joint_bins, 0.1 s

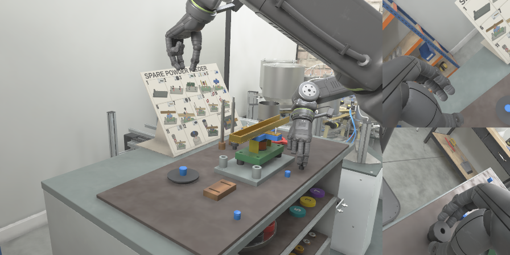R joints 75 66 -94 117 116 -60 -73, 365 -175 36, -2 6 -100, -36 93 6, 28, tips 13 19 104, 20 59 106, 5 59 106, -8 34 55, -18 32 50. L joints 135 40 -114 105 91 -71 64, 534 138 320, 0 0 -100, -100 0 0, 25, tips 13 -21 105, 20 -58 105, 5 -58 105, -8 -34 56, -18 -33 50. Torso joints 718. Base. Camera 29 688 397, 64 -71 -29, -75 -67 0

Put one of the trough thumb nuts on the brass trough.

128 128 128 128 128 128 128 53 129 138 126 127 121 126 128 122 126 128 128 127 129 129 127 128 128 128 128 128 128 128 79 128 128 128 128 128 128 128 128 128 128 128 128 128 128 128 128 128 128 128
